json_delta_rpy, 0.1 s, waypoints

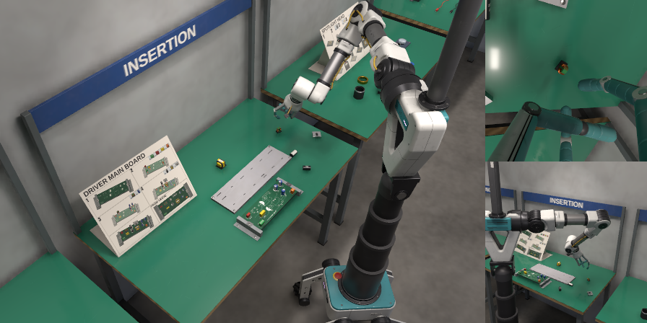R 315 -597 138, 15 -43 -89, 50 -74 44, 55, tips 0 53 154, 21 12 199, -21 12 200. Base. Camera 578 1031 1513, -3 -70 -71, -100 4 0

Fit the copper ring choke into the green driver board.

{"arm": {"position": {"x": -0.5, "y": -18.2, "z": 8.6}, "rotation": {"roll": -8.6, "pitch": -9.9, "yaw": -4.3}, "grip": 0.32, "thumb": {"thumb_x": 0.0, "thumb_y": 0.1, "thumb_z": -0.1}, "middle": {"middle_x": -0.6, "middle_y": 0.4, "middle_z": 0.7}}, "base": {"forward": -0.8, "left": -0.2, "turn_left": 0.0}}
